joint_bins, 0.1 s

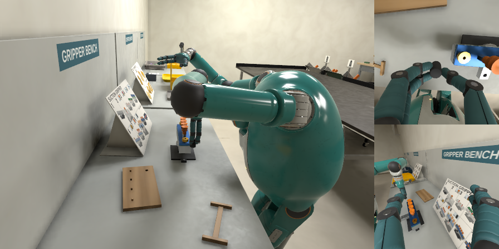R joints 53 59 9 79 -54 85 -140, 523 -285 378, 24 96 -13, 97 -24 3, 126, tips 0 -75 146, 12 74 147, -12 74 147. L joints 98 57 -70 128 -81 90 18, 337 106 142, 1 2 -100, 28 -96 -1, 15, tips 0 17 145, 12 -16 146, -12 -15 146. Torso joints 469. Base. Camera 222 1000 536, 15 -93 -35, -98 -18 5

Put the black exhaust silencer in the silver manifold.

128 128 128 128 128 128 128 255 128 128 128 128 128 128 128 128 128 135 113 127 123 129 128 156 0 128 128 128 128 128 128 128 128 128 128 128 128 128
